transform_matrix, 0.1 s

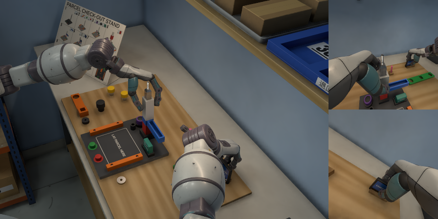R 864 -38 59, 8 0 -100, 100 1 8, 12, tips 22 41 153, 30 75 154, 6 73 155. L 696 249 195, 4 -51 -86, -100 -1 -4, 43, tips 22 -27 153, 30 -90 155, 6 -90 155. Base. Camera 268 -699 1057, 35 67 -65, 90 -44 3
right matrix: -0.007 0.997 0.082 0.864 1.000 0.007 -0.002 -0.038 -0.002 0.082 -0.997 0.059; gripper: 0.012; thumb: 0.022 0.041 0.153; index: 0.030 0.075 0.154; middle: 0.006 0.073 0.155
left matrix: -0.016 -0.999 0.043 0.696 -0.857 -0.009 -0.515 0.249 0.515 -0.045 -0.856 0.195; gripper: 0.043; thumb: 0.022 -0.027 0.153; index: 0.030 -0.090 0.155; middle: 0.006 -0.090 0.155
base: 0.000 0.000 0.000

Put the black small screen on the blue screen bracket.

right matrix: -0.007 0.997 0.082 0.864 1.000 0.007 -0.001 -0.038 -0.002 0.082 -0.997 0.059; gripper: 0.005; thumb: 0.022 0.046 0.153; index: 0.030 0.071 0.154; middle: 0.006 0.068 0.154
left matrix: -0.016 -0.999 0.043 0.696 -0.857 -0.009 -0.515 0.261 0.515 -0.045 -0.856 0.199; gripper: 0.047; thumb: 0.022 -0.024 0.153; index: 0.030 -0.091 0.155; middle: 0.006 -0.091 0.155
